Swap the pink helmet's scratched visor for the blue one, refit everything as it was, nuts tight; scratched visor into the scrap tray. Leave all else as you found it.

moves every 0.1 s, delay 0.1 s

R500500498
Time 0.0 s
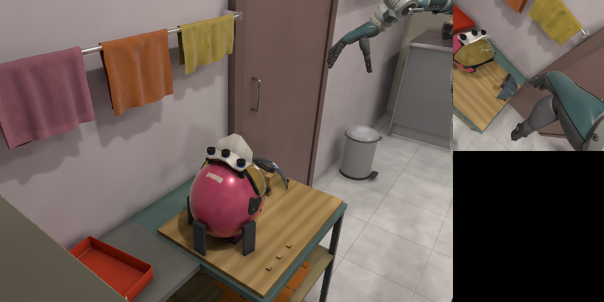C530 R597585528500600500409500542096t515488623i521606624m504606625r487607622l472604602e695543552

B502503501
B506510505
R500499498 B513520511
B520531517
B526541522
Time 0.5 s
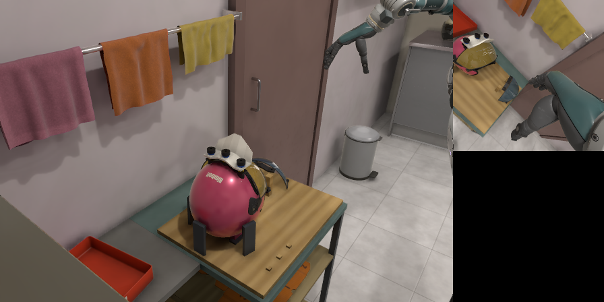C530 R591585524500600500408500540096t515488623i521606624m504606625r487607622l472604602e689543550

B531548526
B534553528
B535557530
B536559531
B536558531
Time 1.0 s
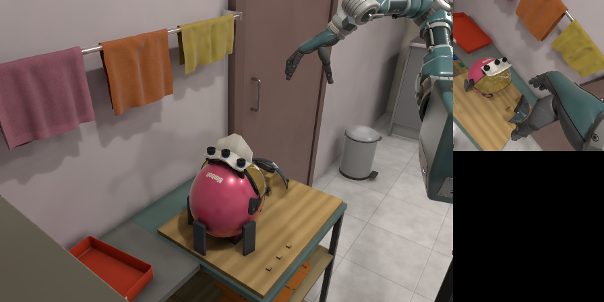C530 R556585498501600500405501531096t515488623i521606624m504606625r487607622l472604602e655543536

B535555529
B531551527
B528545524
B523537520
B518527515
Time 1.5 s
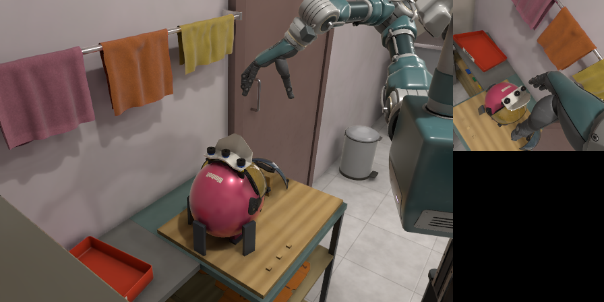C530 R525585469501600500402501522096t515488623i521606624m504606625r487607622l472604602e619544516

B511517510
B505507504
hold
hold
hold
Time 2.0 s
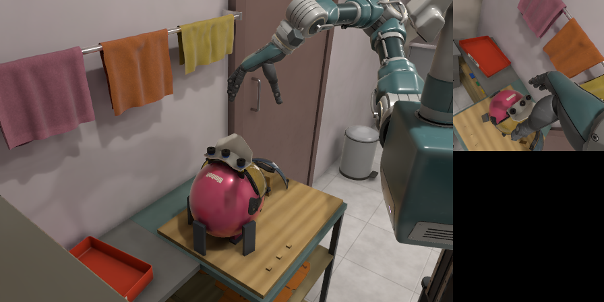C530 R519585463500600500402500519096t515488623i521606624m504606625r487607622l472604602e609545509

hold
hold
hold
hold
hold
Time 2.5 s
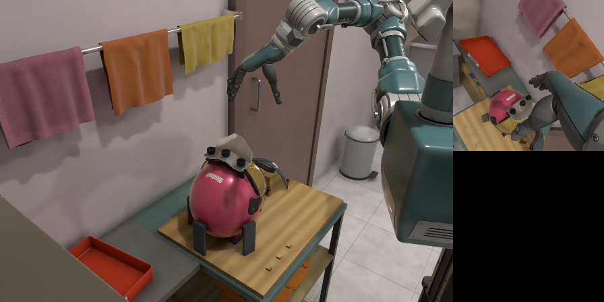C530 R518585462501600500402501519096t515488623i521606624m504606625r487607622l472604602e608543509

hold
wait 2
Ri501500500r500492501l500499501
Ri502500500m501500500r500462496l502480507
Rm502500500r502438471l505448498
Ri502500500m502500500r502448450l507439471
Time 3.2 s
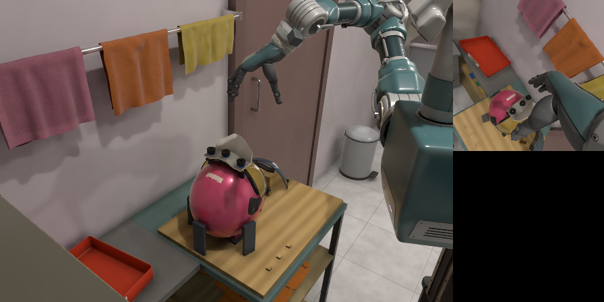C530 R519585462501600500402501519096t515488623i522605624m504606625r487591623l472598605e608544509

Rr503476452l505461452
Rl502488465
Rl500500484
Rl500501495
hold
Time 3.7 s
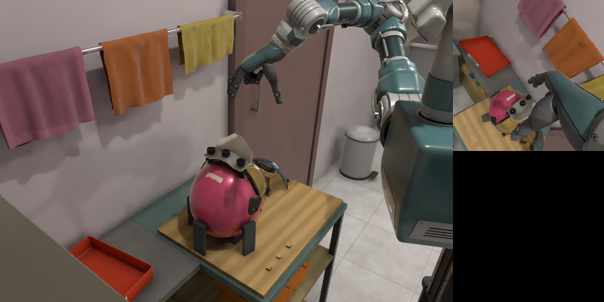C530 R519585462500600500402501519096t515488623i524605624m506606625r490540567l479538563e608544509

R501500497498501500500
R502500494494502500500
R503501490488504500500e506507503
R503500487483505500500e509508503
R503499483479507499500e510509504
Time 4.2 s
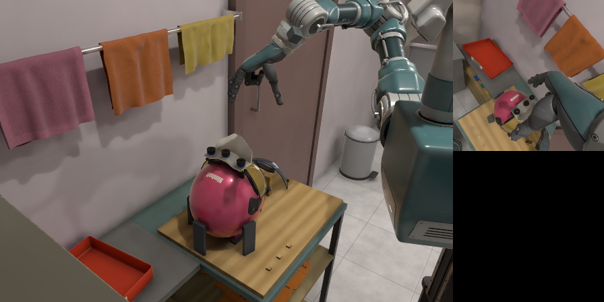C530 R519585460500600491402502522096t515488623i524605624m506606625r490540567l478539560e609545510

R503497480474509499500e510513505
R503493477468511498500e511517506
R502488475463513497500e512518506
R500482475459514496500e512520507
R498475476455516494500e511522507
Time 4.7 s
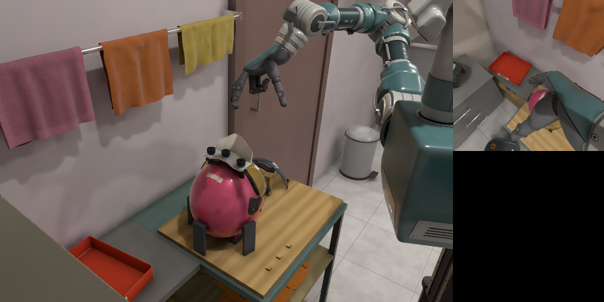C530 R520582449497583445408519534096t515488623i524605624m506606625r490540567l478539560e614550511

R496468479450517492500e510526508
R494462484445518490500e508528507
R491456492442517487500e508528508
R488454502439517484500e504530507
R483454513436516481500e502532508
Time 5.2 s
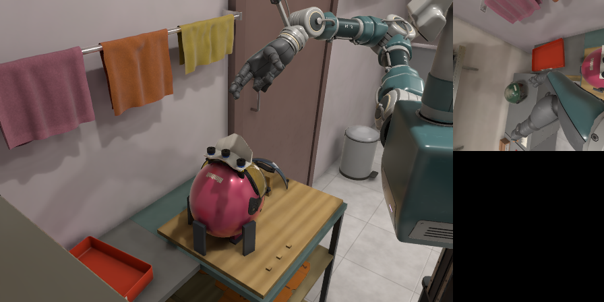C530 R516563439479510403424561523096t515488623i524605624m506606625r490540567l478539560e619560514

R480458523433514478500e498532507
R476466532431512474500e496531507
R472477539430510471500
R468491541430508469500
R466507540431506467500
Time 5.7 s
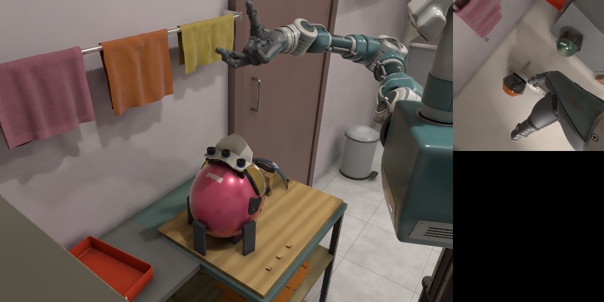C530 R504541455442432455454573449096t515488623i524605624m506606625r490540567l478539560e618575517

R471514531437503469500
R480512520446502473500
R487511510453501475500e490509502
R489515507456500475500e491505501
R484530517454505471500e491504501
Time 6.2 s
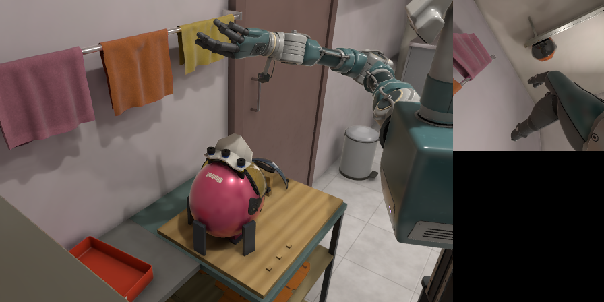C530 R490548473410463524471508405096t515488623i524605624m506606625r490540567l478539560e611584519

R480547528453511466500
R482558530455515464500
R489561523458516465500
R497558515461516467500e489502501
R504553507465516468500
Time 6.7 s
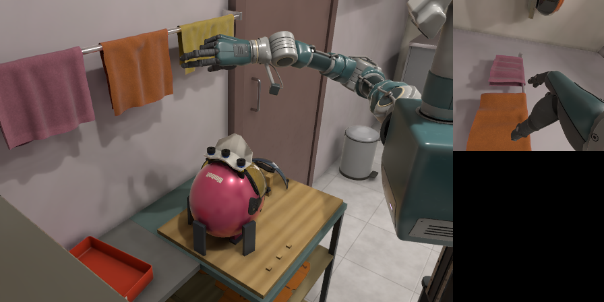C530 R483575486419543540443459429096t515488623i524605624m506606625r490540567l478539560e603590519

R510547503469517470500
R514543499473516472500e492493501
R515537497477515474500
R517529497481514477500
R517526495484512479500e495491501
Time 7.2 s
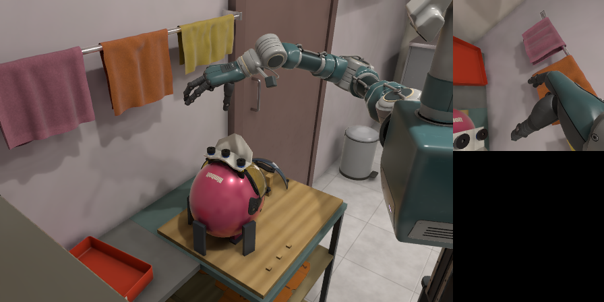C530 R489601487464591520409470472096t515488623i524605624m506606625r490540567l478539560e598588520

R516520495488511482500
R514513496491510485500
R512511495493507488500
R508507497495505492500
R506504498497503495500
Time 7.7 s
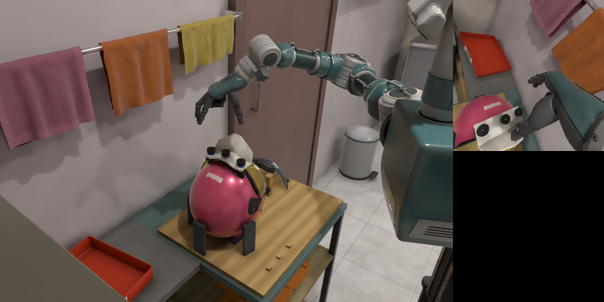C530 R498611485495600502400496494096t515488623i524605624m506606625r490540567l478539560e595587520

R503501498
hold
hold
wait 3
R502499497
hold
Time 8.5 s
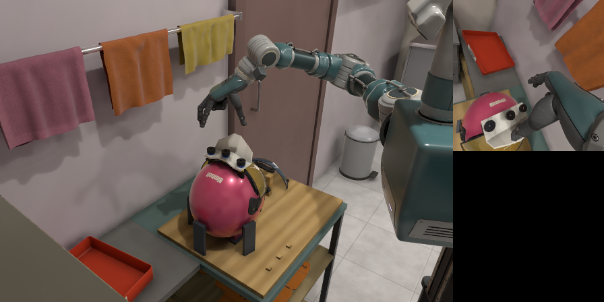C530 R499612485500600500400500497096t515488623i524605624m506606625r490540567l478539560e595587520

hold
hold
R502503500t500504501i500493501m500496500
R502507500t500510501i500487501m500490500
R503511501t500511501i500486500m500488500
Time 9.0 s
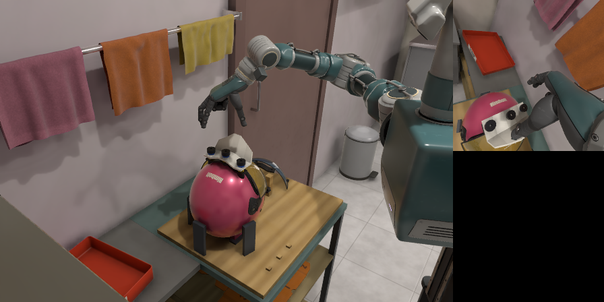C530 R499613484500600500400500497096t515490624i524600625m506604625r490540567l478539560e595587520

R502512501t500513500i500489500m500488500
R502512501500501500500t500512500i500488500m500488500
R502512501t500512500i500487500m500488500
R503512501t500513500i500488500m500488500
R503513501t500511500i500490500m500488500
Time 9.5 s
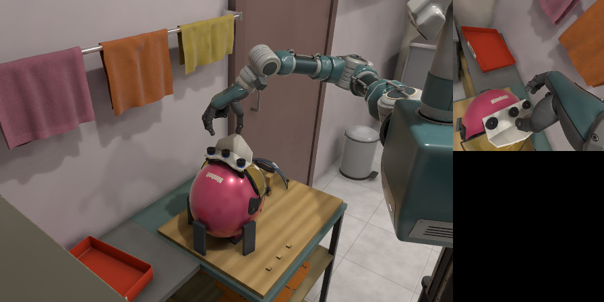C530 R500620486500600500400500497056t515510624i524579625m506584625r490540567l478539560e598587520

R503512501t500510500i500495500m500489500
R502512501t500502500i500497500m500495500
R502512501t500503500m500497500
R502512501t500499500
R503511501501501500500t500509498i499495499m500495498r500500498l501500498
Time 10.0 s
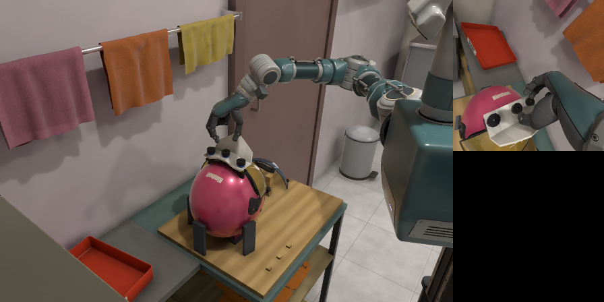C530 R501626487500600500400500497036t515520624i524571625m506572625r490540567l478539560e601588520

R503509500t500502500i500499500m500499500r500500499l501500499
R502505499t500506499i500497499m500497499
R501502499t500498501i500502501m500502501r500500501l500500501
hold
hold
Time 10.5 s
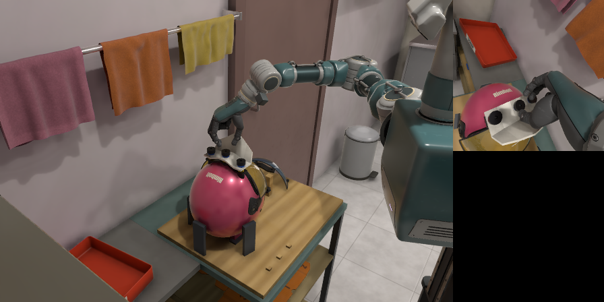C530 R502630488500600500400500498030t515524624i524569625m506569625r490540566l479539560e602588520

R500507499
R500514499
R500519498
R500517498
R501511498
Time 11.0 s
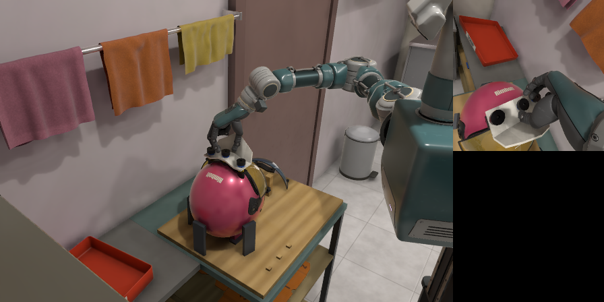C530 R501636488500600500400500498033t515523625i523570626m506571625r490540566l479539560e602588520

hold
R501500499500500500500
hold
Rt500504500i500495500m500497500
Rt500506500i500493500m500495500
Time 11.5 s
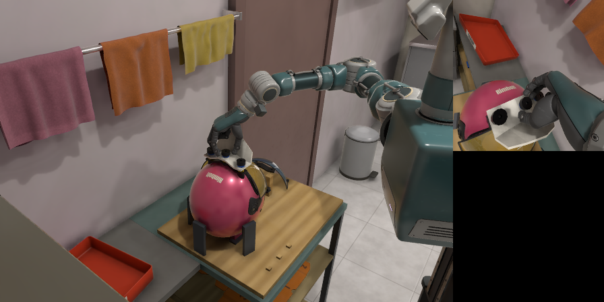C530 R501638488500600500400500498032t515523625i523570626m506571625r490540566l479539560e602589520

R501500498i500493499m500495500
Rt500505500m500495500
Rt500504499i500496499m500498499
Rt501512497i499493498m500496498r500500498l500500498
Rt502519494i499490497m500493497r500500497
Rt502519494i498489497m500492497r500500497l501500497
Rt502520493i498488496m500491496r500500497
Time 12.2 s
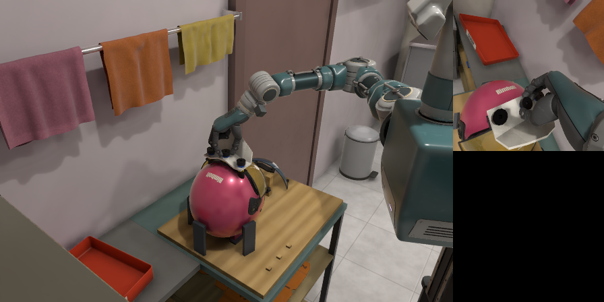C530 R501638488500600500400500498020t515530624i524563625m506565625r490540564l479539558e602589520

R501499498500499500500m500490496r500500497l501501497
R501499499500498500500r500500497
R501499499500497500500r500500497l500500498
R501499498500495500500t501520493r500500497l500500498
R501499498500492500500t501521493l500500498
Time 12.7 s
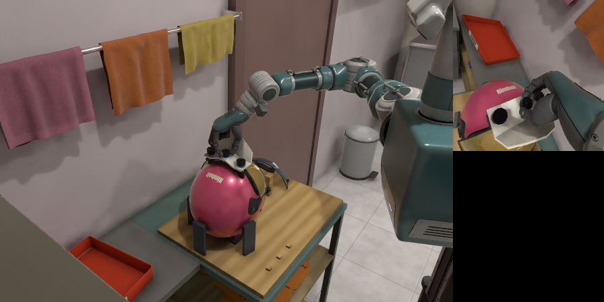C530 R501638488500600500400500495019t516530624i524563625m507564625r491540560l479540554e602589520

R501499498500489500500r499501498l500501498
R501499499500484500500i498488496
R501499499500479500500l500501499
R501499499500477501500r500501499l500501499
R501499498501478501500
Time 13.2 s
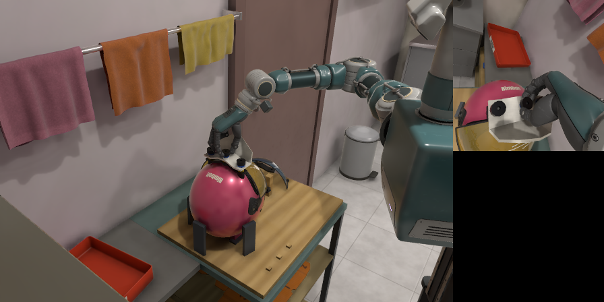C530 R501638488501600500405500468019t515530624i524562625m507565625r490540557l478541552e602589520

R500498498501486500500t503522492m499490496r500502499
R500498498500494500500
hold
Rt502523492i498487496
R501499499m500489496r500501500
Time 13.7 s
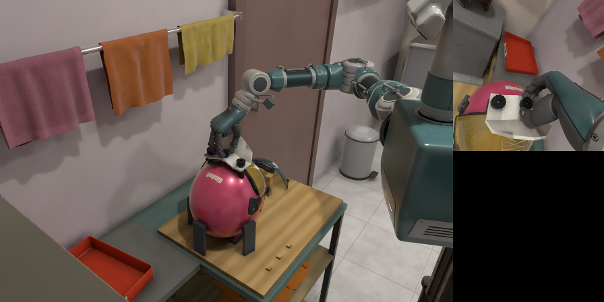C530 R501638488500600500412500453019t515530624i524562625m506564625r490542556l478542551e601590520

hold
R501498498t501512497i499494498m500495498
R500497498500501500500t500501500i500501500m499500500r500499500
R500497498500502500500t500499500m499501500
R501498498501503500500t500499500i500502500m500502500
R501498498501509500500t500499500i500502500m500502500
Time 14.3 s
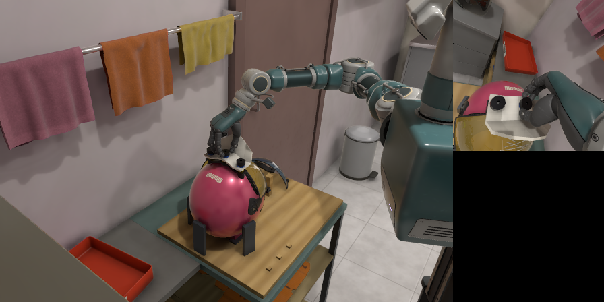C530 R501637488500600500411500454023t515527625i524564626m506566625r490542556l478542551e601590520

R501499499500519500500t500499500i500503500m500503500
R501500499500527500500t500496499i500506500m500504500r500500503l500499501
R501500498500530500500r500499504l501498505
R501499498500524500500t500497500r500497504l500499504
R500499498500513500500r500499506l500499502
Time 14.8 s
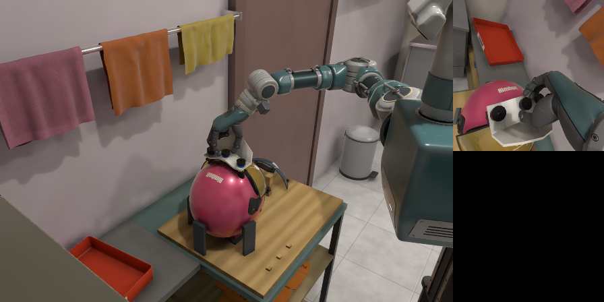C530 R501637488500600500400500491032t515523624i524570626m506570625r490541560l479540554e602589520

Rl500500502
hold
Rr500500502
R502500499t500505500i500494500m500495500l501499503
R502501499
Rt500505500i499494500m500495500
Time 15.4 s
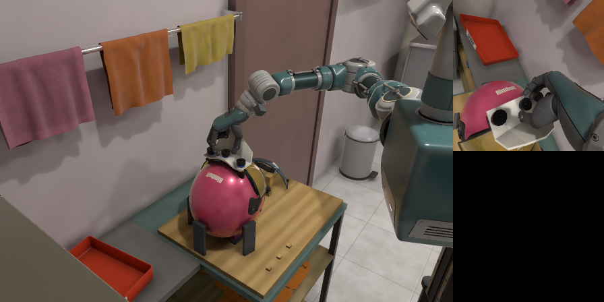C530 R501637488500600501400500498031t515524624i524569626m506569625r490540565l479539558e602589520

R501501498500499500500t500505500i499495500m500495500
R501500498500497500500i500499500m501500500
R501500499500496500500t501511497i499494498m500496498r500500499l500500499
R501500499500494500500t502522492i498488496m500490496r500500497l500500498
R501500498500491500500t503529488i498484494m499486494l501500497
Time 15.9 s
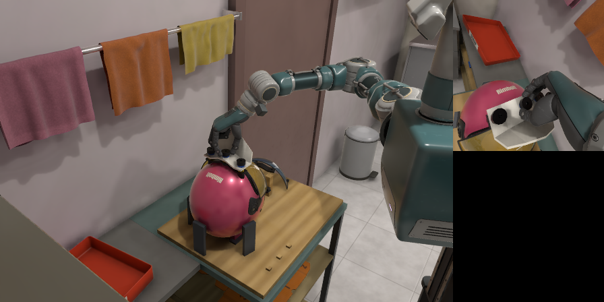C530 R501638488500600500400500495022t515529625i524565626m506565625r490540566l479539559e602589520

R501499498500487500500t503529488i498483494m499486494r500500497
R501499498500484500500t503530488i497482494m500485494r500500497l501501497
R501499499500482500500r500500497
R501499498500482500500t503529488m500485494r500500497l500500498
R501499498500482500500t503527489i497485494m499486494r500500497l500500498
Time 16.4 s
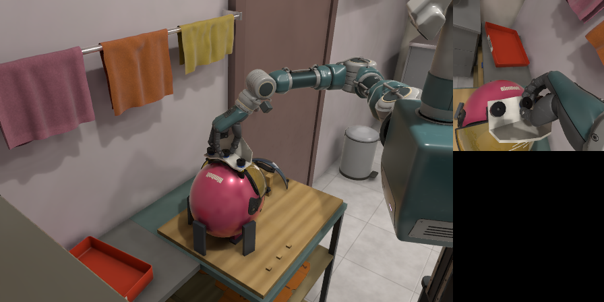C530 R501638488500600500404500471018t515530624i524563625m506564625r491540561l480540555e602589520

R501499498500482500500t502524491i497487495m499488495l500500498
R501499498500486501500t502522492i498488496m500489496r499501498l500501498
Rt502521493m501490496
R501499498501498500500l500501499
Rt501520493i498489496r500501499l500501499
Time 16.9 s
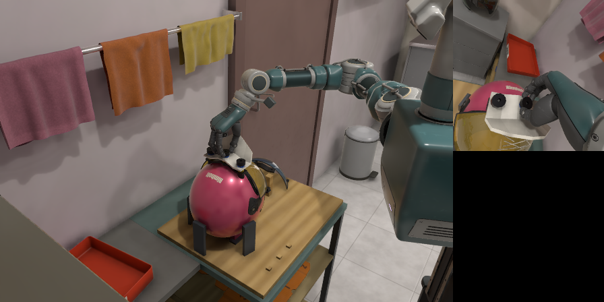C530 R501638488500600500414500448018t515530624i524563625m506564625r490541557l479540552e600590520

Rm500490496
Rt502519494i497489497r500502499l500501499
R501499498500496500500t502521493
R501499499500488500500t502523492i497488496m500489495e494500500
R501500499500475500500
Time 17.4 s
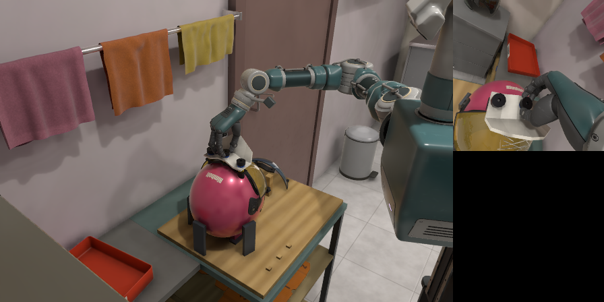C530 R501638488500600500415500447019t515530624i524563626m506564625r490542556l478542551e600590520

R501500499501460500500t502522493i498488496m500490496
R501500498501449500500
R501500498500444500500e454512492
R501500498500443500500
R501500498501442500500
